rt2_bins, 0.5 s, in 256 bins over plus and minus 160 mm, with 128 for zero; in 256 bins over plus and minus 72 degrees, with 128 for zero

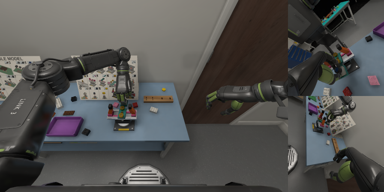R 343 -309 1041, 2 -1 -100, 64 77 1, 37, tips 15 21 124, 24 73 126, 6 73 125, -10 40 66, -21 39 60. L 463 113 968, -2 -2 -100, 100 2 -2, 16, tips 16 -30 124, 24 -62 126, 6 -61 125, -10 -43 57, -22 -41 52. Base. Head 0 49. Camera 101 -2 1404, 66 0 -75, 0 -100 0

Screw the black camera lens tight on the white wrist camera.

0 128 128 128 128 128 128 156 128 128 128 128 128 128 128 128 128 128 128 128 128 128 128 128 127 128 128 128 103 217 127 132 129 128 126 128 129 126 129 128 129 132 128 129 131 128 128 128 128 128
